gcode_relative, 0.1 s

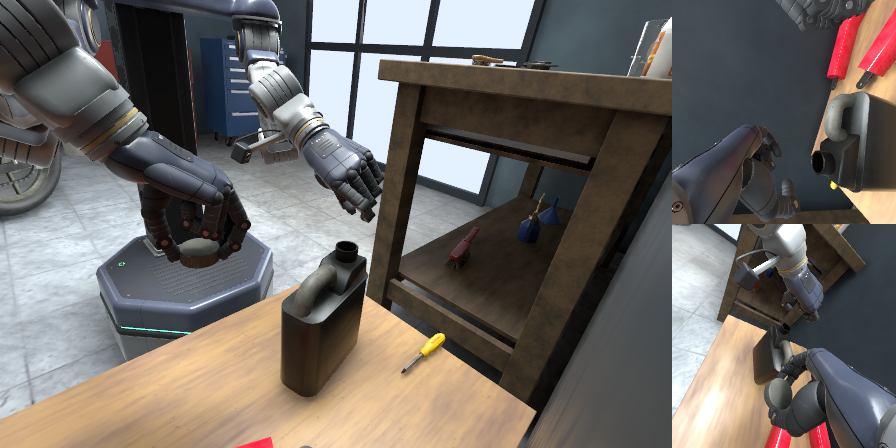R 626 -206 248, 0 0 -100, 34 94 0, 36, tips 16 21 124, 24 73 125, 6 72 126, -10 43 56, -22 42 51. L 673 25 246, 36 45 -81, -90 39 -19, 20, tips 17 -22 107, 17 -72 107, 7 -43 74, -10 -40 66, -21 -39 59. Camera 966 -333 453, -63 65 -43, 69 72 8

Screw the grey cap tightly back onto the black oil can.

T1 G91 G1 X0.0 Y0.0 Z0.0 A0.0 B0.0 C0.0 S21.6
T2 G91 G1 X-0.1 Y5.9 Z-5.1 A-5.9 B1.3 C1.0 S20.5
